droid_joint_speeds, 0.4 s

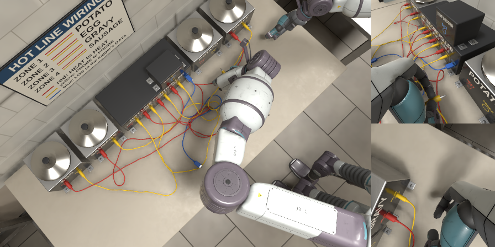R joints 83 58 -78 100 -94 57 -45, 726 -196 87, 20 87 -45, 5 -47 -88, 14, tips 24 34 133, 26 83 135, 9 54 93. L joints 112 29 -110 103 -117 84 -13, 739 57 117, 28 -34 -90, -19 -94 30, 0, tips 25 -45 132, 29 -69 136, 9 -56 78. Torso joints 501. Base. Camera 571 450 1260, 13 -12 -98, -73 -68 -2

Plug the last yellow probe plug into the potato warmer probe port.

[0.00, 0.00, 0.00, 0.00, 0.00, 0.00, 0.00, 0.88, 0.000, 0.000, 0.000, 0.000, 0.000, 0.000, 0.000, 0.000, 0.000, -0.25, -0.38, 0.05, -0.56, 0.02, -0.07, 0.15, 1.00, 0.000, 0.000, 0.000, 0.000, 0.000, 0.000, 0.000, 0.000, 0.000, 0.000, 0.000, 0.000, 0.000]
